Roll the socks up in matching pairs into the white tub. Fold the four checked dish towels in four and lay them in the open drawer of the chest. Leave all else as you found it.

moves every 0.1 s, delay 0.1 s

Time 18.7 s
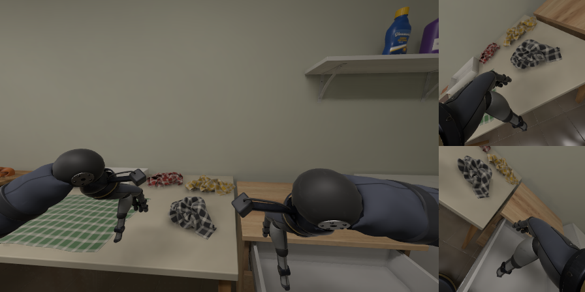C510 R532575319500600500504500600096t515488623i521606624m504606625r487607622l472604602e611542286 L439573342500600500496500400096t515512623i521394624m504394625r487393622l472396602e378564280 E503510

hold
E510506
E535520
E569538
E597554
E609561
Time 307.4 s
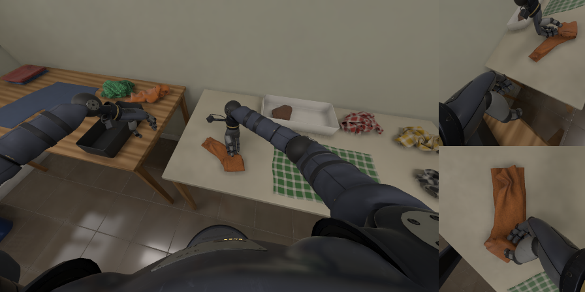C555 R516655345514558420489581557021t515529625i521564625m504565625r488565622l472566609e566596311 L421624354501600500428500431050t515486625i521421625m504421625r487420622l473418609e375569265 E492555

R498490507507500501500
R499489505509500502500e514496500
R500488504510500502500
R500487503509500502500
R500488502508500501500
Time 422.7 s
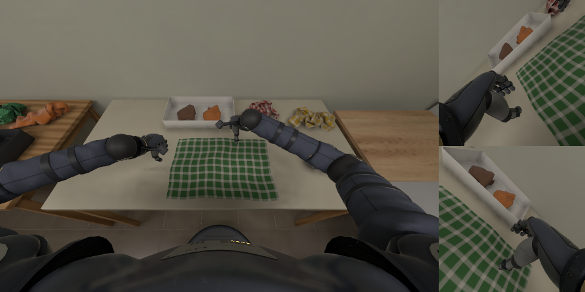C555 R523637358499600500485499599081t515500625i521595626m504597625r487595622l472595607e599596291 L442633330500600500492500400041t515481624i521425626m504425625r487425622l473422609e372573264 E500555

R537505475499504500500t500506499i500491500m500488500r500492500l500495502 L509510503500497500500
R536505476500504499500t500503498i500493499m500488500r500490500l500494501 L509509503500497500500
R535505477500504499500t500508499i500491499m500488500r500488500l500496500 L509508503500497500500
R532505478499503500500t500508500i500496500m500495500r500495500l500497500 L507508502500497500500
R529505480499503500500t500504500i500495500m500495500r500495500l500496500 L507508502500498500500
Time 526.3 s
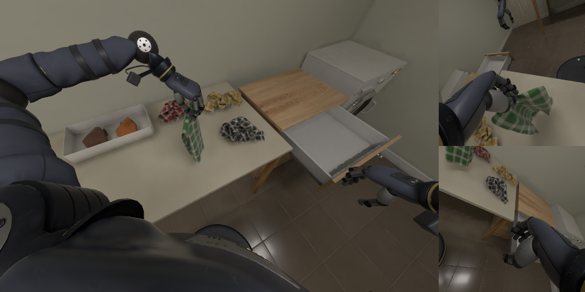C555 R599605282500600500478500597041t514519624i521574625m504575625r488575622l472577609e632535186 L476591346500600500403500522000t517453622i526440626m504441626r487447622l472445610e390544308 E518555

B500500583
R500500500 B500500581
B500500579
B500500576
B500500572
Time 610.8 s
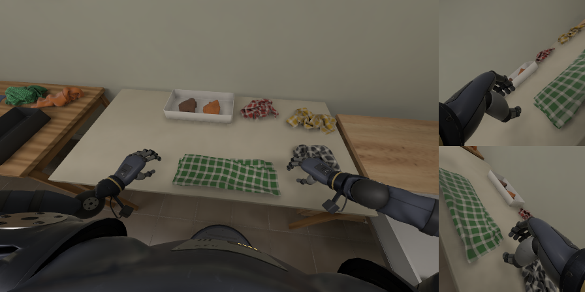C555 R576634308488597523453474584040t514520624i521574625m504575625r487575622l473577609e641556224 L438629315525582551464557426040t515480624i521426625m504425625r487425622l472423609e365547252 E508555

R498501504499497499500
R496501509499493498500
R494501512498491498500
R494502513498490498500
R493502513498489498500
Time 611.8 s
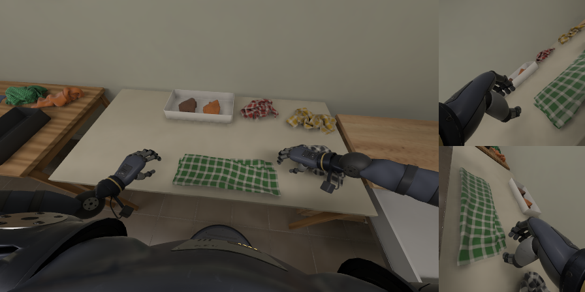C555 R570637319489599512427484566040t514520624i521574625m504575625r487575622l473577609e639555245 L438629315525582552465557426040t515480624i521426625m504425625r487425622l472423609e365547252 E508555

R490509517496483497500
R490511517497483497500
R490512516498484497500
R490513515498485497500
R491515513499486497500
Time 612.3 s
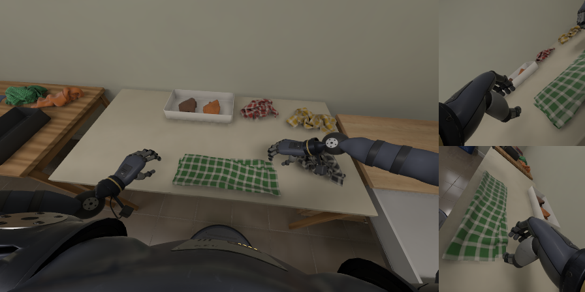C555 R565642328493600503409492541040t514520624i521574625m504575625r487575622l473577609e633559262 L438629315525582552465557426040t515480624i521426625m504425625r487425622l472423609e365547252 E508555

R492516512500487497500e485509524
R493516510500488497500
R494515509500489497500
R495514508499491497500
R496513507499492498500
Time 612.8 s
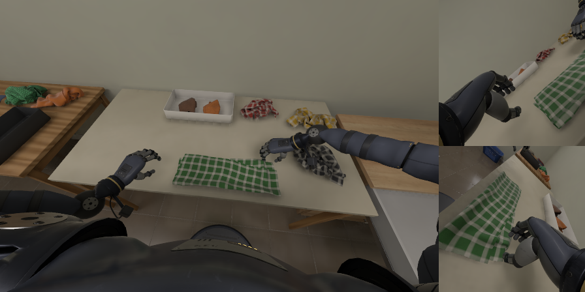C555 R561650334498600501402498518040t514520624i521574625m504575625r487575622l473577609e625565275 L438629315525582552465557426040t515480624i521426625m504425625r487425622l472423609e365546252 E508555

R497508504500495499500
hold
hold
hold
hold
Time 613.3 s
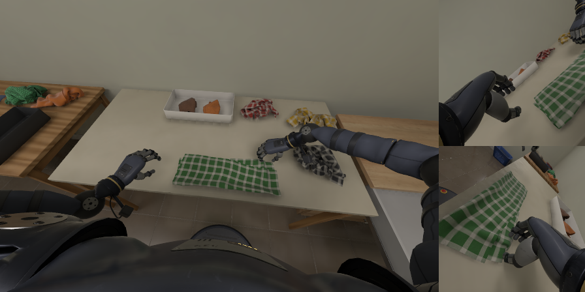C555 R560654336500600500401500511040t514520624i521574625m504575625r487575622l473577609e621568278 L438629315525582552465557426040t515480624i521426625m504425625r487425622l472423609e365546252 E508555

R500503501t501499500i500501500
R500506501t501498500i500502500m500501500r500501500l499502500
R499509500
R498511499t500498500i500502500m500502500r500502500
R499512499t500498500l500501500
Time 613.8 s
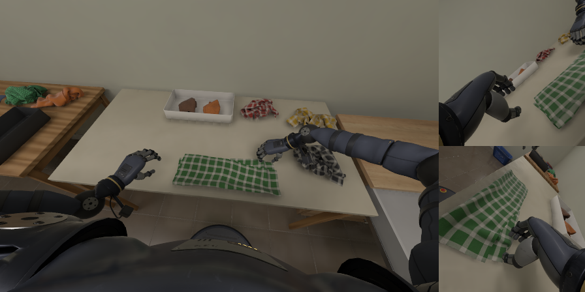C555 R560656336500600500401500511042t515519624i521576625m504575625r487576622l472578609e620569279 L438629315525582552465557426040t515480624i521426625m504425625r487425622l472423609e365546252 E508555

R499511500m500502500l500501500
R499509500r500501500
R499507500t500499500
R500504500
hold
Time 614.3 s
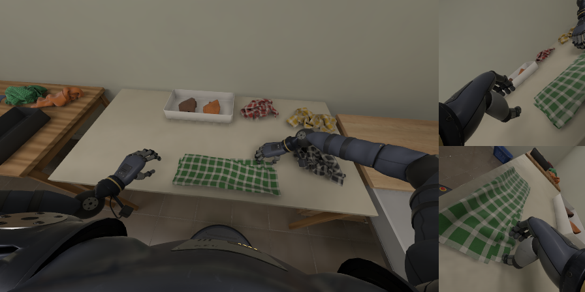C555 R559662336500600500401500511046t515517624i521577625m504578625r487577622l472579609e619573279 L438629315525582552465557426040t515480624i521426625m504425625r487425622l472423609e365546252 E508555

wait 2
R500501500
hold
R500501500
R500501500
hold
R500502500t500502500i500498500m500497500r500498500l500498500
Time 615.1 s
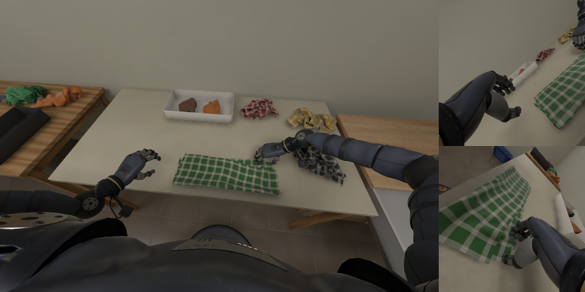C555 R559663336500600500401500511046t515516624i521577625m504578625r487578622l472579609e618573279 L438629315525582552465557426040t515480624i521426625m504425625r487425622l472423609e365546252 E508555

Rt500510499i500496500m500498500r500495500l500495500
Rt501519497i500491499m500496499
Rt502525494i499488498m500494499r500495500l500496500
R500501499500500500500t502518495m500493499r500495500l500496500
Rt500506499r500494500l500494500
R500501500t499497502i500499500m500497500r500494500l500494500
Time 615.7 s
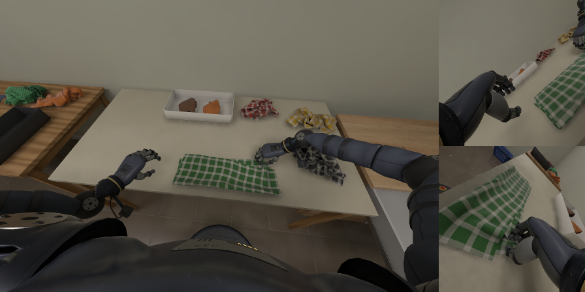C555 R559663336500600500401500511014t517539620i520565624m504571624r487571622l472573609e618574279 L438629315525582552465557426040t515480624i521426625m504425625r487425622l472423609e365546252 E508555

Rt499493503i501501501l500495500
R500502500t499493503m500499501r500497500l500496500
Rt499494502i500501501r500497500
R501503500t499494502i500502501l500498500
Ri500501501l500498500
Rt499495502
Rt499494502i500502501r500501500l500501500
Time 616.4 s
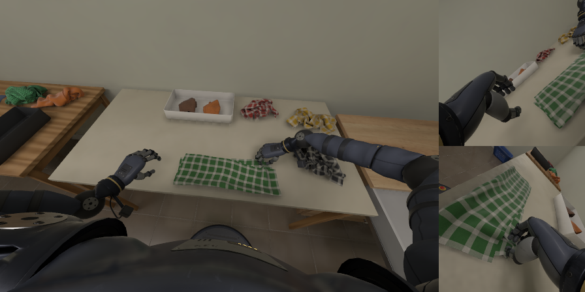C555 R559663336500600500401500511017t516534623i521565625m504567625r487563622l472565609e618574280 L438629315525582552465557426040t515480624i521426625m504425625r487425622l472423609e365546252 E508555

Rt499491502i500504501m500502501r500505500l500506500
Rt499489501i500505500m500503500r500508500l500508500
R501503499t500489501i500505500m500503500l500507500
Rt500490501i500505500
R502503500t500494501i500501500m500499500r500499500l500499500
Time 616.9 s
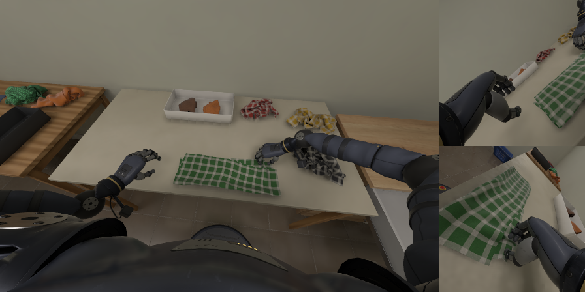C555 R559663336500600500401500511029t515527623i521570625m504570625r487570622l473573609e618574280 L438629315525582552465557426040t515480624i521426625m504425625r487425622l472423609e365546252 E508555

Rt500502500i500498500m500499500r500495499l500494500
Rt501512498i500493499m500497500
Rt502522494i500489497m500495498
Rt503528490i500486496m500493498l500499500
Rt503523490i500487496m500493498r500498500l500498500
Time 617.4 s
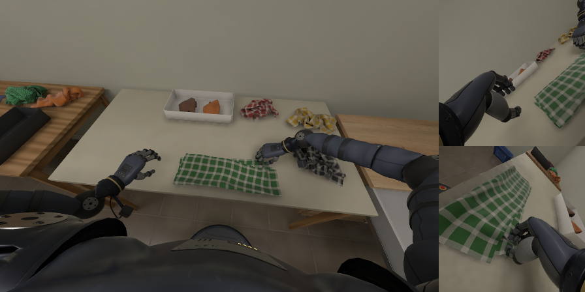C555 R559663336500600500401500511009t516540620i521562623m504566624r487566621l473567609e618574279 L438629315525582552465557426040t515480624i521426625m504425625r487425622l472423609e365546252 E508555

R500502499t502517492i499488496m500493498r500497500
Rr500496500l500497500
Rt502512495i499488497m500496499l500497500
R500503500t501508497i500490498m500497500r500497500l500497500
Rt501505499i500492498
Rt500501501i500494499m500498500r500497500l500498500
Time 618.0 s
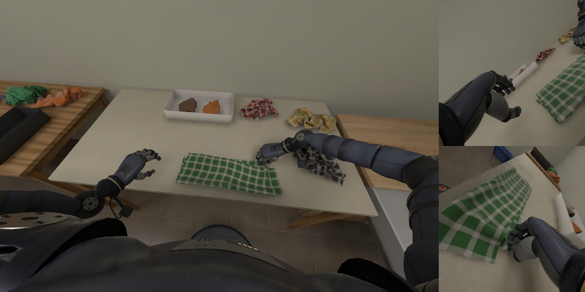C555 R559663336500600500401500511000t516546619i521561624m504562624r487561621l473563609e618574280 L438629315525582552465557426040t515480624i521426625m504425625r487425622l472423609e365546252 E508555

Rt500501501l500498500
hold
Rt501505499i500492498m500497500r500499500l500498500
Rt502514493i499487495m501494498
R501503499t503521489i499483494m501492497
Rt503524486i499481492m501491496r500499500l500499500
Ri499480492
Rt504524486i499479492m500491497r500498500l500499500
hold
Rt504525486i500478491m500491496l500499500
R501504500m500491496r500499500l500498500
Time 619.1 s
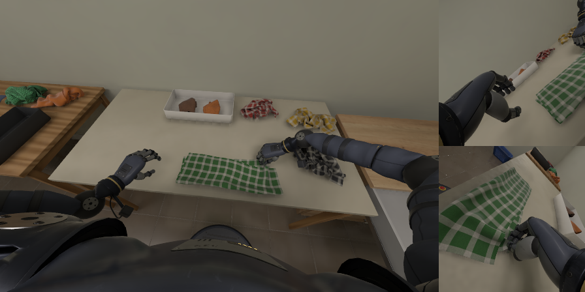C555 R559663336500600500401500511000t516547620i520561625m504559625r487556621l473558609e618574279 L438629315525582552465557426040t515480624i521426625m504425625r487425622l472423609e365546252 E508555

Rt504526485i500478491
Ri499477491m500490496r500499500
hold
Rr500499500
Rt506526485i500477490r500499500l500499500
R501499500
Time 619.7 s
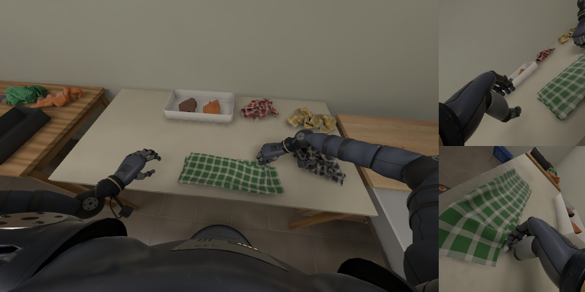C555 R559663336500600500401500511000t514548620i519561625m503558625r487555621l473556609e618574280 L438629315525582552465557426040t515480624i521426625m504425625r487425622l472423609e365546252 E508555

R500490500 L501499501
R499480500500501501500m502490495r500499500 L501499501500501500500
R499476500 L500499500
R499475500500501501500 L500498500
R498474500500501501500e507484496
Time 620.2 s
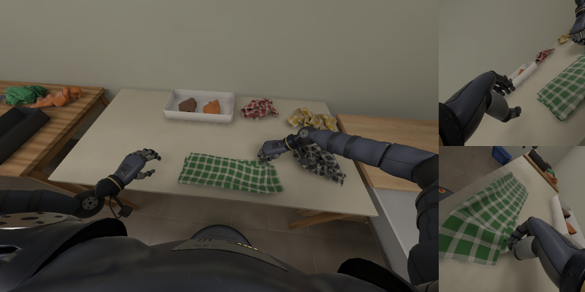C555 R559656336499600500401499512000t512548620i517561625m504559625r487554621l473556609e621570278 L438628315525582551464557426040t515480624i521426625m504425625r487425622l472423609e365546252 E508555

R498472500500501501500e507483496 L501498501
R498472500500501501500e507484495 L501498500
R498470500501503503500e508486493 L501497500501501499500
R498468500502506506500e511487488 L501497500502503499500
R498466500502507507500 L502496500502503499500
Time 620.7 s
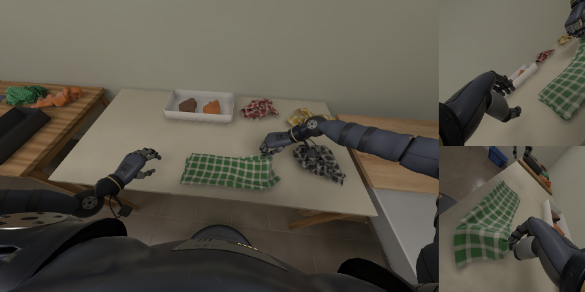C555 R558641336496600501401496515000t512548620i517561625m504559625r487553621l473556609e625562275 L439627315526582552464558427040t515480624i521426625m504425625r487425622l472423609e365546252 E508555

R498464500502508508500 L503495501502503499500
R497463500503509509500 L504494501502504498500
R496461500503509509500 L505494501502504498500
R496459500503509509500 L506493501502504499500
R495458500503509509500e510487482 L507492501503505499500
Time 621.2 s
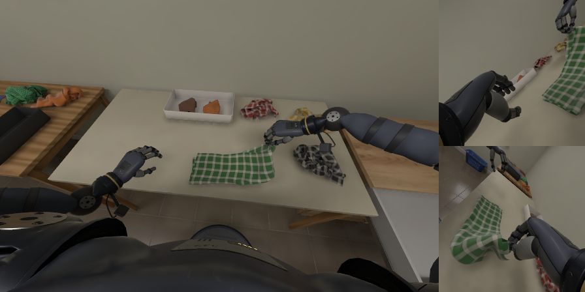C555 R555621336482598508406481529000t512548620i517561625m504559625r487553621l473556609e631557266 L441624316532579553461562432040t515480624i521426625m504425625r487425622l472423609e365544251 E508555

R495457500504510510500e509486482 L507491501503505498500
R495456500504510510500 L508491502503504498500
R495455500504510510500 L509491502503504498500t500501500i500499500l500499500
R495455500504509510500 L509491501503505498500
R495455500505508510500 L509492501503505498500t500502500i500498500m500498500r500498500l500498500
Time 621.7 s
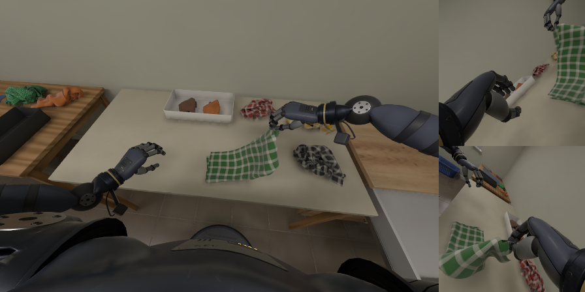C555 R552597337468593519418462543000t512548620i517561625m504559625r487553621l473556609e636551256 L445620317538575554457566439040t515481624i521426625m504425625r487425622l472423609e365544251 E508555

R495455500507507510500 L510493502503505497500
R494456500507507509500e503489488 L511493502503505497500t500503500i500497500m500497500r500497500l500497500
R494457500507506508500e502488491 L511492501503505497500
R494458500507506508500e503491490 L511492501503504497500t500503500i500497500m500498500r500498500l500497500
R495460499507506509500e502493491 L511493501502504497500
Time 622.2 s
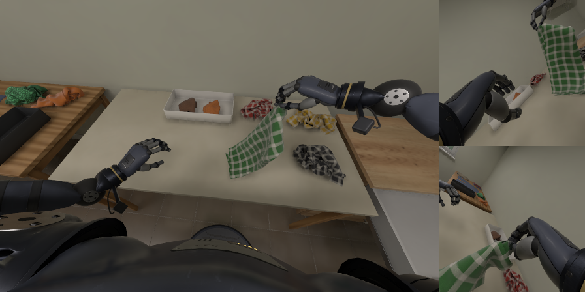C555 R549573337456583535433444548000t512548620i517561625m504559625r487553621l473556609e638546249 L451615317547570554455572447046t515483624i521423625m504423625r487422622l472420609e365546252 E508555

R495461499507505508500e501490493 L512493501502504497500t500502500i500498500m500498500r500498500l501498500
R495463500507505507500t508526485e500487495 L512494502503504497500m500498500
R494465500506505507500e499484496 L512494502503504497500t500502500i499498500m500497500r500497500l500498500
R495466501506505507500e498480496 L511494501502504498500m500498500l500499500
R495470501505504506500e497474495 L511495501502504498500t500503500i500498500m500498500l500498500
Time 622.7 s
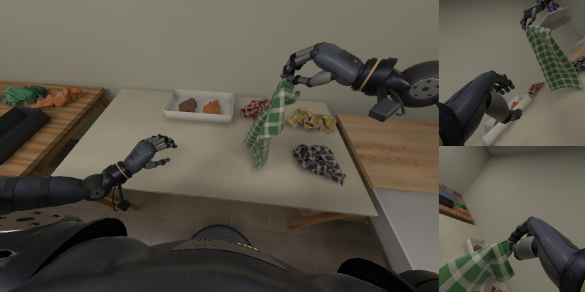C555 R546549338449569551448428546000t512548620i517561625m504559625r487553621l473556609e638537246 L458611318555564554455577454052t514486624i521420625m504419625r487419622l472417609e365550254 E508555

R496476499504503505500e498485497 L509495501502503498500l500499500
R497480499504503504500e500505502 L507496500502502499500t501501500
R498480500504503504500e502517505 L508496500501502499500t501501500i500499500m500499500r500498500l500499500
R498477501504504505500 L510496501501503498500r500499500l500499500
R497475501504504506500 L510496501502503498500t500502500i500498500m500498500r500498500l500499500
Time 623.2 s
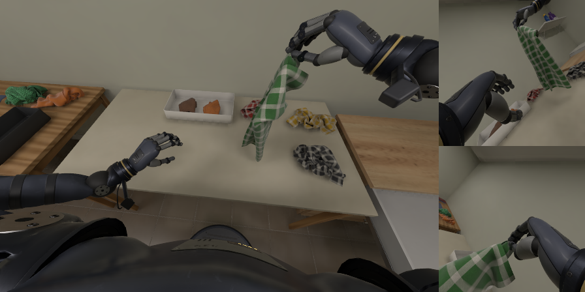C555 R544538338447561558456421543000t512548620i517561625m504559625r487553621l473556609e638537246 L463609319559561553455579459056t515488624i521418625m504418625r487418622l472415609e365553255 E508555

R496475500504503505500 L509496501502502498500t500501500i500499500m500499500r501500500
R497476500504503505500 L509496501502502498500t500502500i500498500m500498500r501498500l500499500
R497477500504503505500 L509496501502503499500m500499500
R498484500503503504500 L507497501501502499500r500499500
hold
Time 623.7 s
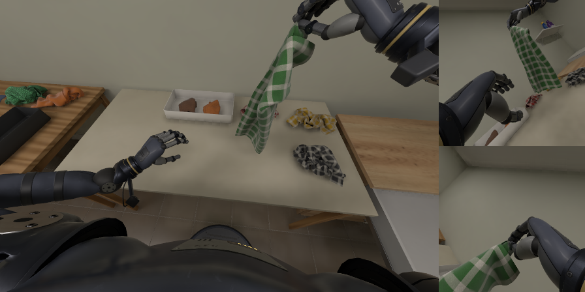C555 R542524339445552566467414540000t512548620i517561625m504559625r487553621l473556609e637542250 L468607319564557552455582464060t515490624i521416625m504416625r488415622l472413609e366557258 E508555

hold
hold
hold
hold
hold
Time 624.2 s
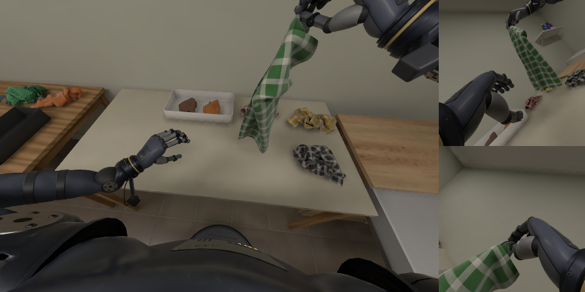C555 R541522339446550567468413539000t512548620i517561625m504559625r487553621l473556609e637543251 L469606319564557551456582464060t515491624i521416625m504416625r488415622l472413609e366557258 E508555

hold
hold
hold
hold
hold
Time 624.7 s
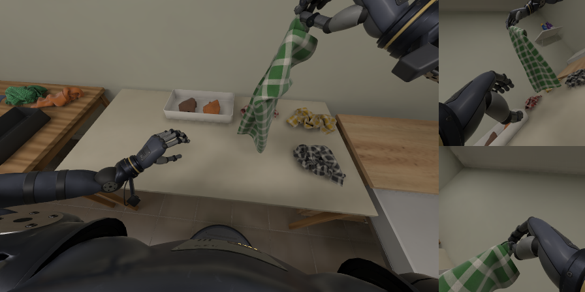C555 R541523339446550567468413539000t512548620i517561625m504559625r487553621l473556609e637543251 L469606319564557551456582464060t515491624i521416625m504416625r488415622l472413609e366557258 E508555

hold
hold
hold
R500499500
hold
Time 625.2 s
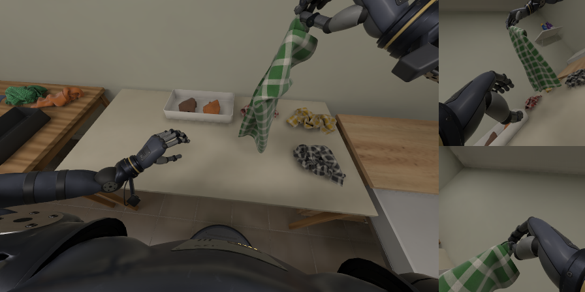C555 R541523339446550567468413539000t512548620i517561625m504559625r487553621l473556609e637543251 L469606319564557551456582464060t515491624i521416625m504416625r488415622l472413609e366557258 E508555

hold
hold
hold
hold
hold
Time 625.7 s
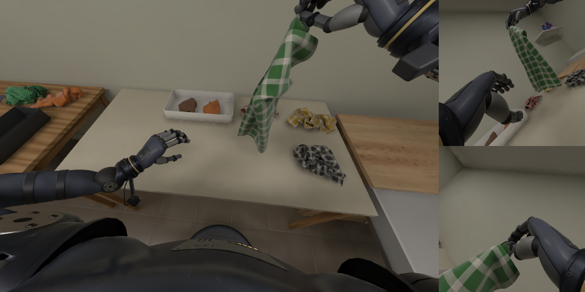C555 R541522339446550567468413539000t512548620i517561625m504559625r487553621l473556609e637543251 L469606319564557551456582464060t515491624i521416625m504416625r488415622l472413609e366557258 E508555

hold
hold
hold
hold
hold
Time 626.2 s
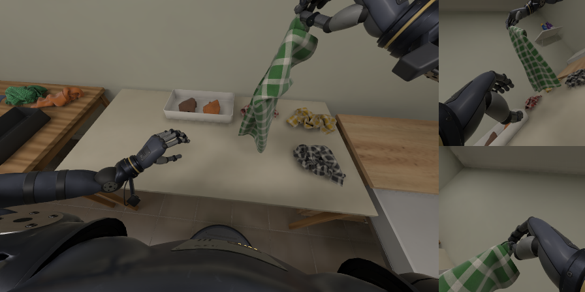C555 R541522339446550567468413539000t512548620i517561625m504559625r487553621l473556609e637543251 L469606319564557551456582464060t515491624i521416625m504416625r488415622l472413609e366557258 E508555

hold
hold
hold
hold
hold
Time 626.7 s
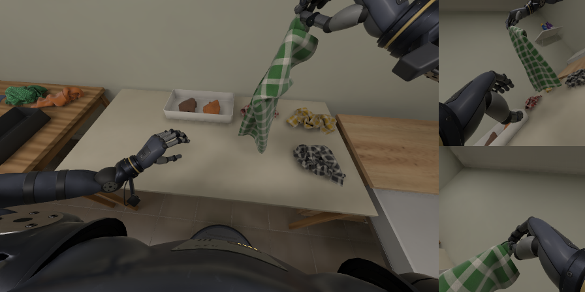C555 R541522339446550567468413539000t512548620i517561625m504559625r487553621l473556609e637543251 L469606319564557551456582464060t515491624i521416625m504416625r488415622l472413609e366557258 E508555

hold
R500471500
R500441500
R499453498
R499508498e501500496
R501552501500500500500e507528495
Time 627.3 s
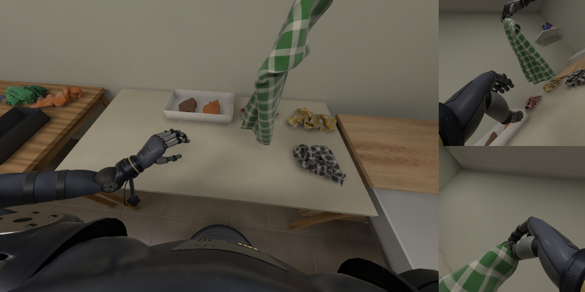C555 R541510339446550567468414539000t512548620i517561625m504559625r487553621l473556609e636534252 L469606319564557551456582464060t515491624i521416625m504416625r488415622l472413609e367557258 E508555

R503568501
R503562501
R500515500
R498461499e497478504
R497434498e494461506
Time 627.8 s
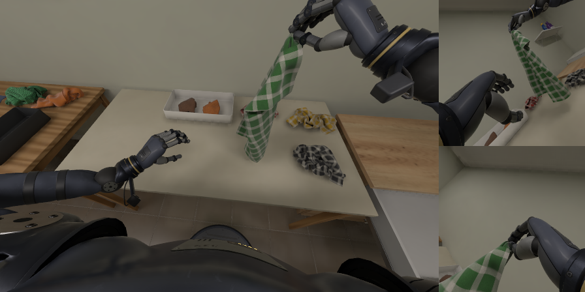C555 R542527339445550567469413539000t512548620i517561625m504559625r487553621l473555609e637547250 L469606319564557551456582464060t515491624i521416625m504416625r488415622l472413609e365557258 E508555

R497431498
R500465499
R502519500
R503555501
R502565501
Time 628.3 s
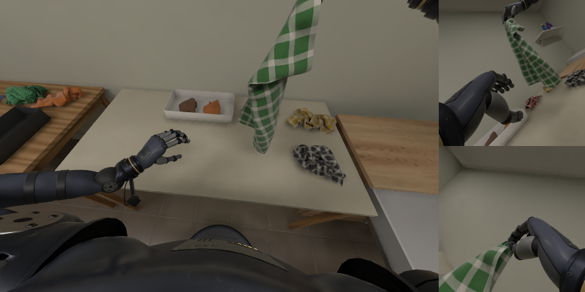C555 R541514339446550567468414539000t512548620i517561625m504559625r487553621l473556609e636536253 L469606319564557551456582464060t515491624i521416625m504416625r488415622l472413609e366557258 E508555

R500559500
R499518499
R499473499
R498467499
R499486499
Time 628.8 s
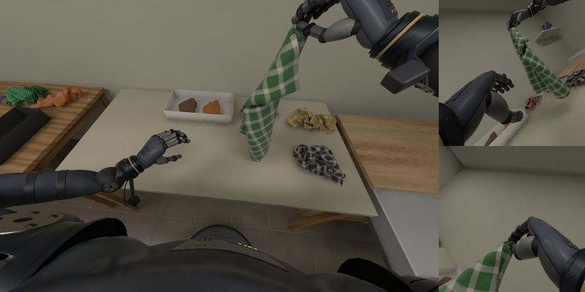C555 R542524339445550567468413538000t512548620i517561625m504559625r487553621l473555609e637546251 L469606319564557551456582464060t515491624i521416625m504416625r488415622l472413609e366557258 E508555

hold
R502500501
hold
hold
hold
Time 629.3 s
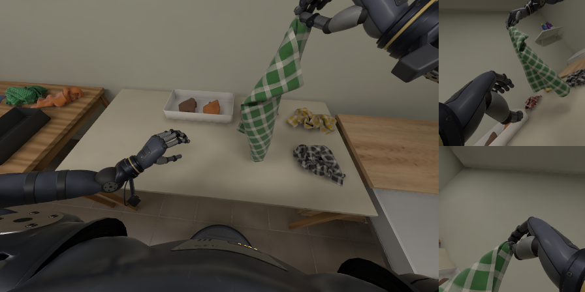C555 R542523339445550567468414539000t512548620i517561625m504559625r487553621l473555609e637544252 L469606319564557551456582464060t515491624i521416625m504416625r488415622l472413609e366557258 E508555

hold
hold
hold
hold
hold
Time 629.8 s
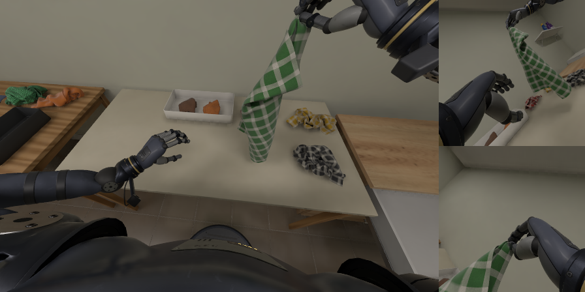C555 R541523339445550567468414539000t512548620i517561625m504559625r487553621l473555609e637544252 L469606319564557551456582464060t515491624i521416625m504416625r488415622l472413609e366557258 E508555

hold
hold
hold
hold
hold
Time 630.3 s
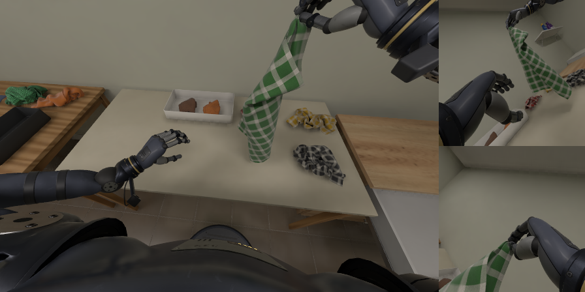C555 R541523339445550567468414539000t512548620i517561625m504559625r487553621l473555609e637544252 L469606319564557551456582464060t515491624i521416625m504416625r488415622l472413609e366557258 E508555

hold
hold
hold
hold
hold
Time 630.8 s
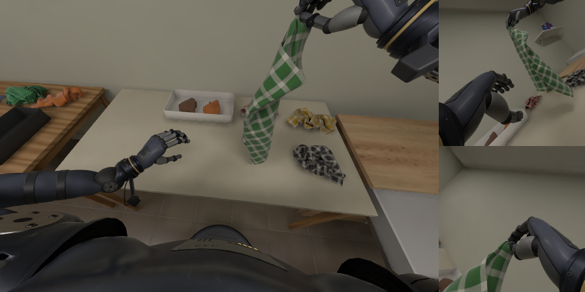C555 R541523339446550567468414539000t512548620i517561625m504559625r487553621l473555609e637544252 L469606319564557551456582464060t515491624i521416625m504416625r488415622l472413609e366557258 E508555

hold
hold
hold
hold
hold
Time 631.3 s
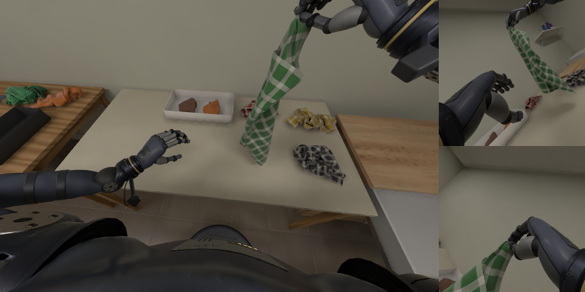C555 R542523339446550567468414539000t512548620i517561625m504559625r487553621l473555609e637544252 L469606319564557551456582464060t515491624i521416625m504416625r488415622l472413609e366557258 E508555

hold
hold
hold
hold
hold
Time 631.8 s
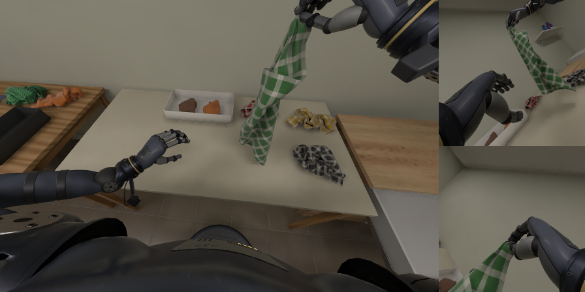C555 R542523339446550567468414539000t512548620i517561625m504559625r487553621l473555609e637544252 L469606319564557551456582464060t515491624i521416625m504416625r488415622l472413609e366557258 E508555

hold
hold
hold
hold
hold
